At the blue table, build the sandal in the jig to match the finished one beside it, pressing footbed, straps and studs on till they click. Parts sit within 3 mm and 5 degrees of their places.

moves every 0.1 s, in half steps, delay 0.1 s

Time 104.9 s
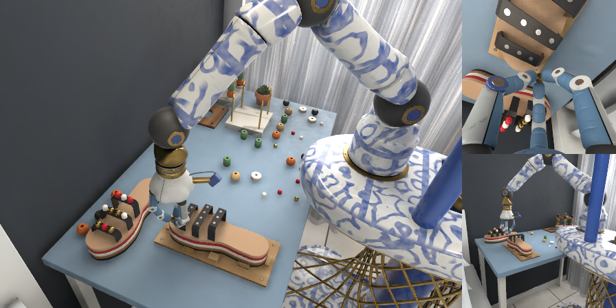C540 R477651370499600500462500408009t500488646i512506646m489506646e535535398

R514502510
hold
hold
hold
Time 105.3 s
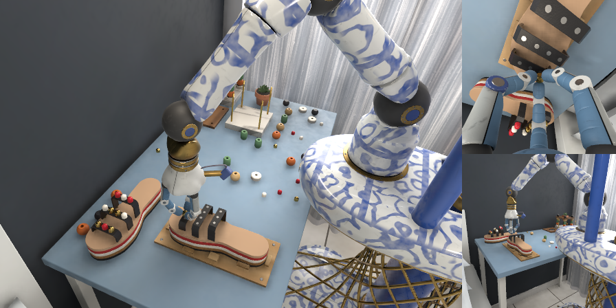C540 R483650374500600500462500408009t500488646i512506646m489506646e537532400

R500506500
R500512500
R499516498
R499514498
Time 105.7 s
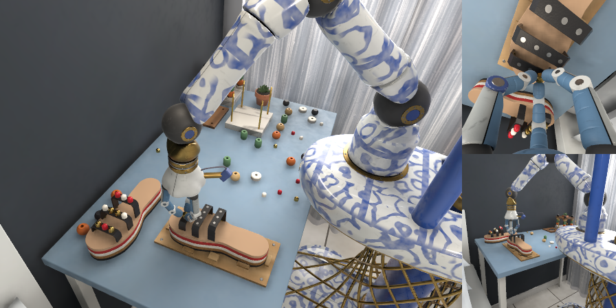C540 R483651374500600500462500408009t500488646i512506646m489506646e537533399

R500508500
hold
hold
R500498500t500513493i483491490m517490489
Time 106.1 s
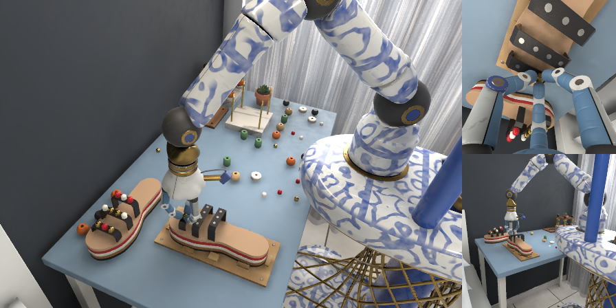C540 R483653374500600500462500408009t500488646i512506646m489506646e536534399

R500494500t500526483i468482473m532482472
Rt500537469i457476451m542476450
Ri459477453m540478453
R503512501i460478452m540478452
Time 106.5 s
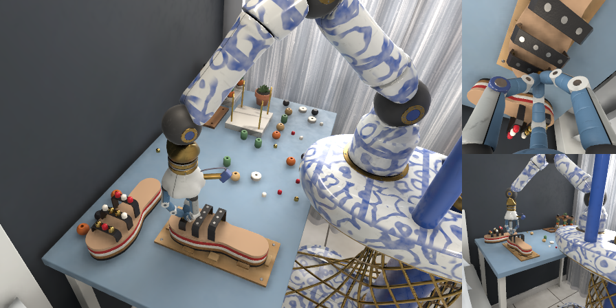C540 R483652374500600500462500408000t500494643i508504645m493503644e536533399

R502518499i460477452
R502524499t500531473
R503530501
R503532501
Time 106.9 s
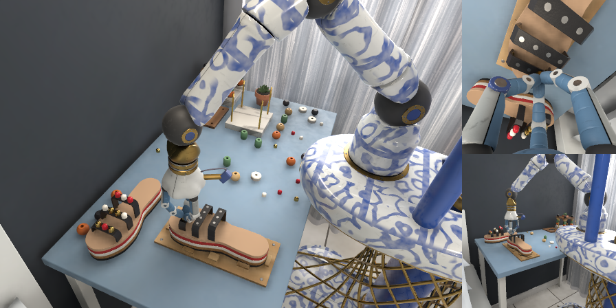C540 R482652374499600500462500408000t500495642i508505644m493504644e536533399

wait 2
R503524501t500528477i462478458m537479458
R503516501t500513491i477486481m523487481
R503508501t500493501i499500498m500500498
R503500501t500485504i509505502m490506502
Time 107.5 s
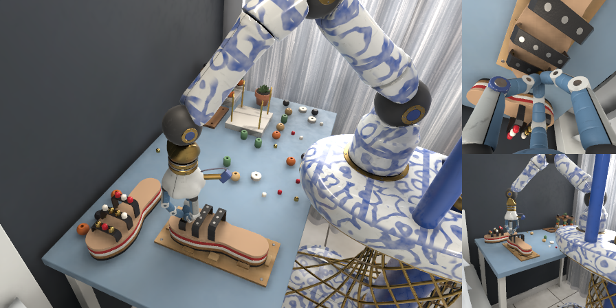C540 R482652374499600500462500408000t500495642i508505645m493504644e536533399

R503498501t500484505i511507503m488508503
Rt500490503i511507503m488508503
Rt500497501i504502501m496503501
hold
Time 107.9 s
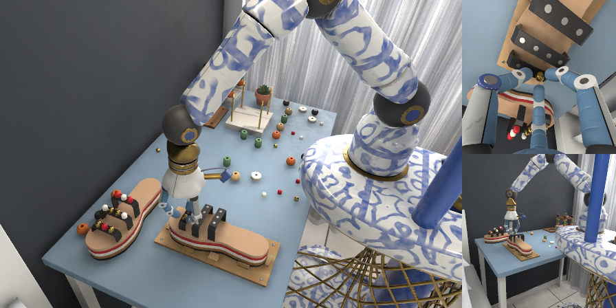C540 R483652374500600500462500408024t500480647i517510646m483510646e536533399

R500498500i499499500m501499500
R500484500500502500500m501499500
R504472505t500501500
R518468523500508500500
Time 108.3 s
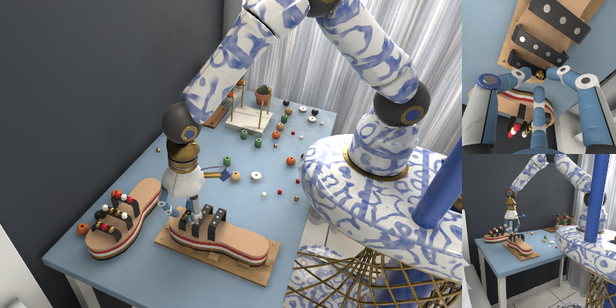C540 R483650374500600500461500408025t500479647i518510647m482510646e537532399

R535476547500516500500
R550492572500524500500
R563508586500530500500
R568516593499532498500
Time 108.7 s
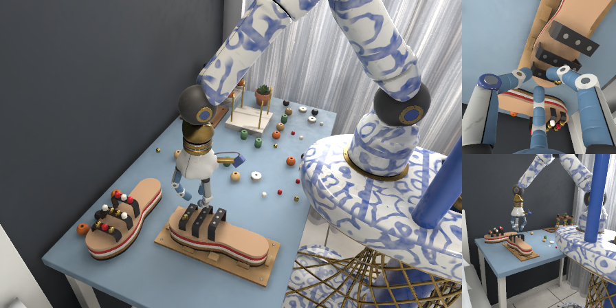C540 R491646385499600500450500414024t500480647i518510647m483510646e543526403

R570516594499532498500
R569516593500532500500
R570516594500532500500
R568516593499530498500
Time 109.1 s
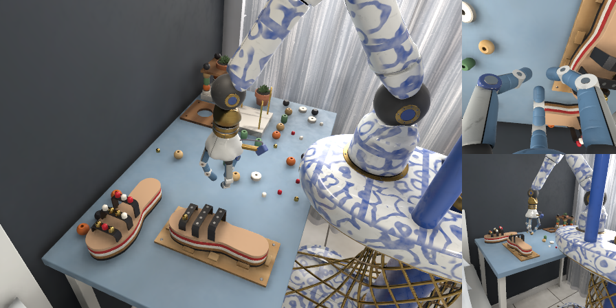C540 R505650404499600500431499428024t500480647i518510647m483510646e551520411

R568518595501530497500
R569516593502532499500
R570516594502532499500
R570516594499532498500
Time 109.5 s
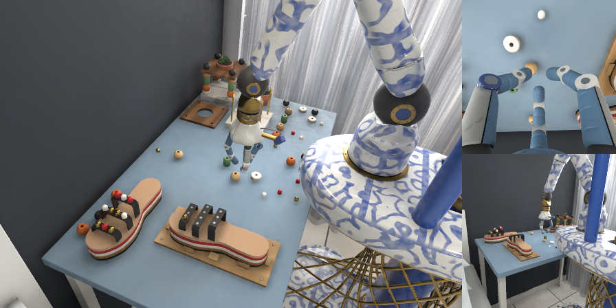C540 R518653421499600500418499443024t500480647i518510647m483510646e556518419

R570516594499532498500
R570516594502532499500
R570516594502532499500
R570516594502532499500
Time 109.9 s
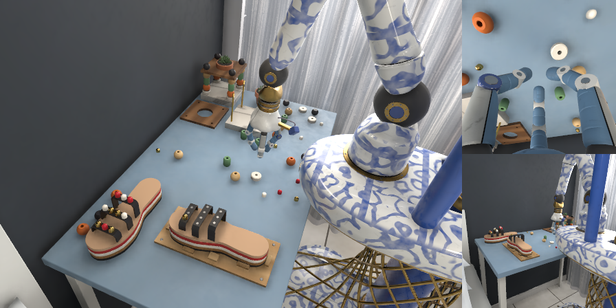C540 R532656440499600500407499463024t500480647i518510647m483510646e561517429

R570516594502532499500
R570516594502532499500
R570516594499532498500
R570516594499532498500
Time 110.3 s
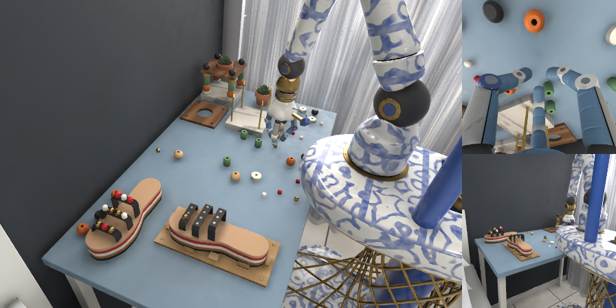C540 R547659460499600500401499485024t500480647i518510647m483510646e567519442

R569514593502530499500
R568514587502530499500
R561512581502528499500
R546510560502520499500
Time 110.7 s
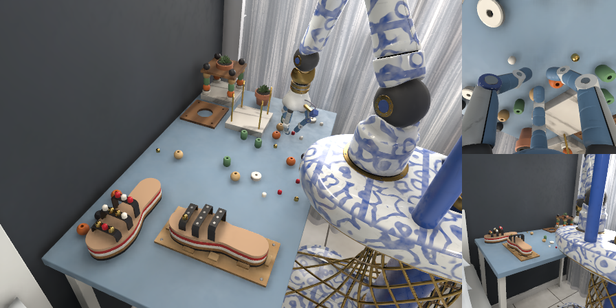C540 R562663480500600499401500510024t500480647i518510647m483510646e576523455

R530506538502512499500
R513502519502506499500e497504505
hold
hold
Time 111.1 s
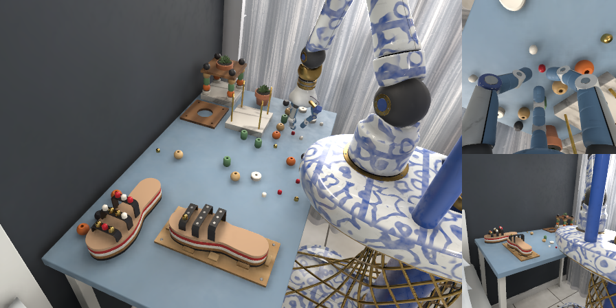C540 R568664488500600500402500518024t500480647i518510647m483510646e580526460

hold
R497510499
R496520499
R494532500
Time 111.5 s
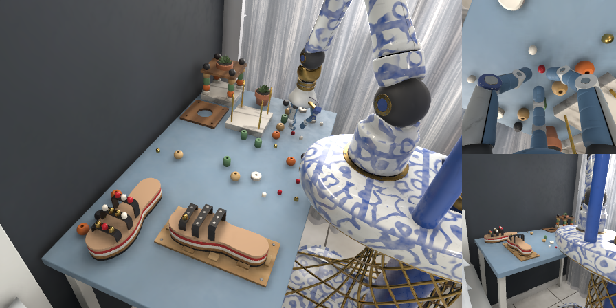C540 R568665488500600500402500518024t500480647i518510647m483510646e579526460

R493536498
R495534497
R499526498
R502514499
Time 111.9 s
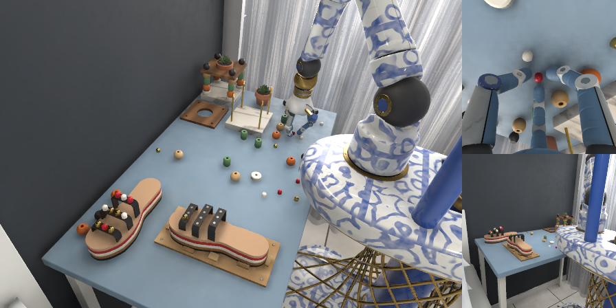C540 R566672487500600500402500518024t500480647i518510646m483510646e576531464

Rt500502500i498499500m502499500
Rt500504500i497498500m504498500
hold
Rt500504500i497498500m504497500
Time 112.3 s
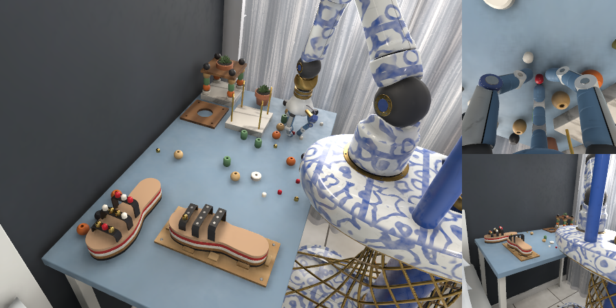C540 R567672487500600500402500518020t500482646i516510646m485509646e576532465

Rt500504500i497498500m504497500
Rt500504500
Rt500504500i497498500m504498500
Rt500504500i497498500m504498500
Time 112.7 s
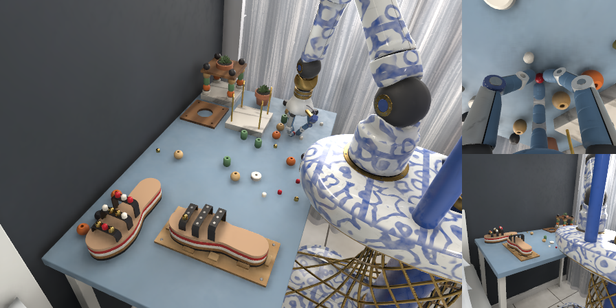C540 R567673487500600500402500518012t500486646i513508646m488507646e575532465

Rt500504500m501499500
R498510501t500501499i498499499m502499499
Rt500503498i496498497m504497497
hold
Ri496498498m504498498
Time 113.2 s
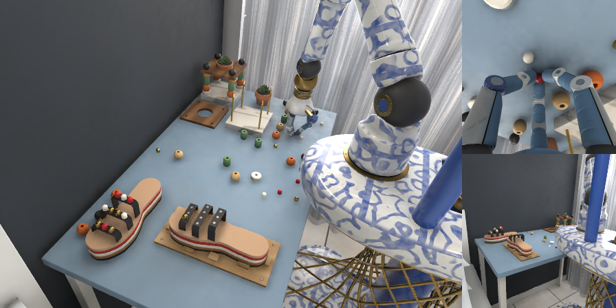C540 R567673487500600500402500518009t500487646i512507646m490506646e575532465

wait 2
R498492501
R494478496498502501500
R482462477498506501500
R466456455500508500500
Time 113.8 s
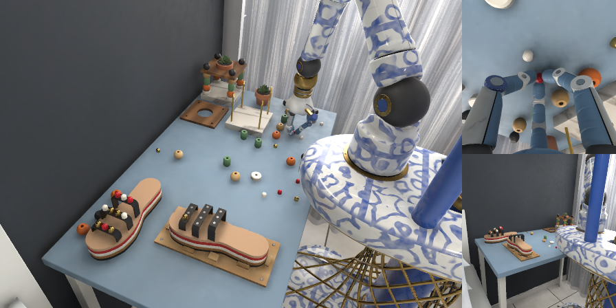C540 R566671487500600500402500519009t500487646i512507646m490506646e576531463

R447464431500512500500
R438476416500516500500
R431482409500518500500
R431482407498518501500
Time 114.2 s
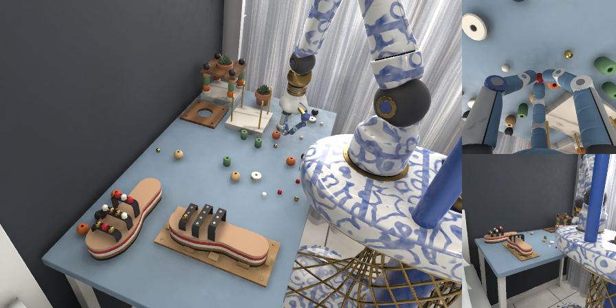C540 R557664475500600500404500527009t500487646i512507646m490506646e569524451

R431482407498518501500
R433482409499516503500
R431484409499516503500
R431482407498518501500
